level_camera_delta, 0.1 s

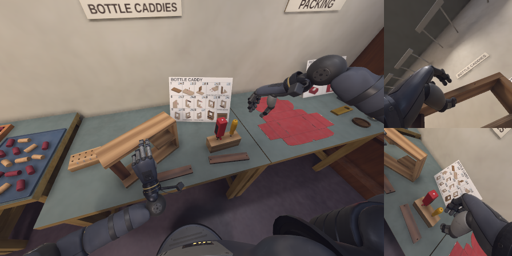R 265 336 405, -1 100 0, -65 -1 76, 30, tips 15 25 124, 21 69 126, 3 69 125, -13 70 122, -28 72 109. L -185 434 303, -34 0 94, 0 100 0, 40, tips 15 -19 124, 24 -74 125, 6 -75 125, -10 -40 66, -21 -39 59. Base. Head -12 47. Camera 653, 0 73 68, 100 0 0

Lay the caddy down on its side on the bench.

R500500500t500500500l500500500 L495501514500499501499t500500500i500500500m500501500r500500500l500500500 B500500500
